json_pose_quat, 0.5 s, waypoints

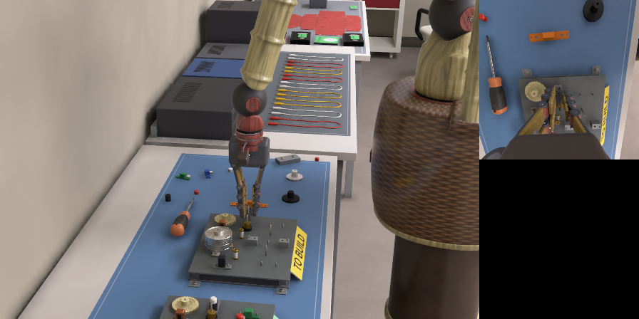R 452 264 67, 0 0 -100, -98 -19 0, 14. Base. Camera -22 1661 847, 31 -86 -41, -94 -34 0
{"arm": {"position": [0.452, 0.264, 0.067], "rotation": [0.000, 0.772, -0.636, -0.002], "gripper": 0.014}, "base": [0.000, 0.000, 0.000]}

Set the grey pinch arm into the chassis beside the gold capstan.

{"arm": {"position": [0.451, 0.264, 0.063], "gripper": 0.007}}
